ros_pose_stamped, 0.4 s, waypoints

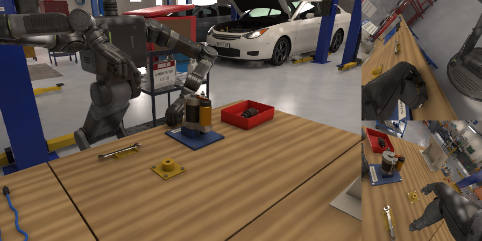R 402 -246 1082, 0 0 -100, 87 50 0, 92, tips 15 -7 124, 24 100 125, 6 100 125, -10 40 66, -22 39 59. L 314 77 796, 0 0 -100, 14 99 0, 5, tips 18 -32 106, 18 -60 108, 7 -44 67, -10 -40 60, -21 -40 54. Base. Camera 1147 -740 1312, -64 66 -39, 72 69 -2
right_pose: {position: {x: 0.4021, y: -0.2458, z: 1.0822}, orientation: {x: 0.499, y: 0.867, z: 0.001, w: 0.000}}
right_gripper: {position: 0.0921}
right_thumb: {thumb_x: 0.0154, thumb_y: -0.0071, thumb_z: 0.1244}
right_index: {index_x: 0.0238, index_y: 0.1000, index_z: 0.1254}
right_middle: {middle_x: 0.0064, middle_y: 0.1000, middle_z: 0.1253}
right_ring: {ring_x: -0.0101, ring_y: 0.0401, ring_z: 0.0657}
right_little: {little_x: -0.0217, little_y: 0.0387, little_z: 0.0595}
left_pose: {position: {x: 0.3142, y: 0.0773, z: 0.7964}, orientation: {x: -0.071, y: -0.997, z: 0.000, w: 0.001}}
left_gripper: {position: 0.0045}
left_thumb: {thumb_x: 0.0179, thumb_y: -0.0323, thumb_z: 0.1065}
left_index: {index_x: 0.0185, index_y: -0.0596, index_z: 0.1078}
left_middle: {middle_x: 0.0066, middle_y: -0.0441, middle_z: 0.0672}
left_ring: {ring_x: -0.0099, ring_y: -0.0400, ring_z: 0.0596}
left_little: {little_x: -0.0215, little_y: -0.0402, little_z: 0.0541}
base: {forward: 0.0000, left: 0.0000, turn_left: 0.000}

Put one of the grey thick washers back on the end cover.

right_pose: {position: {x: 0.4019, y: -0.2459, z: 1.0822}, orientation: {x: 0.499, y: 0.867, z: 0.001, w: 0.000}}
right_thumb: {thumb_x: 0.0155, thumb_y: -0.0074, thumb_z: 0.1245}
right_index: {index_x: 0.0237, index_y: 0.1000, index_z: 0.1254}
right_middle: {middle_x: 0.0063, middle_y: 0.1002, middle_z: 0.1253}
right_ring: {ring_x: -0.0102, ring_y: 0.0403, ring_z: 0.0654}
right_little: {little_x: -0.0215, little_y: 0.0387, little_z: 0.0595}
left_pose: {position: {x: 0.3151, y: 0.0768, z: 0.8173}, orientation: {x: -0.071, y: -0.997, z: 0.000, w: 0.001}}
left_gripper: {position: 0.0000}
left_thumb: {thumb_x: 0.0181, thumb_y: -0.0355, thumb_z: 0.1044}
left_index: {index_x: 0.0193, index_y: -0.0544, index_z: 0.1056}
left_middle: {middle_x: 0.0066, middle_y: -0.0441, middle_z: 0.0650}
left_ring: {ring_x: -0.0098, ring_y: -0.0416, ring_z: 0.0579}
left_little: {little_x: -0.0211, little_y: -0.0416, little_z: 0.0522}
base: {forward: -0.0002, left: 0.0000, turn_left: 0.000}
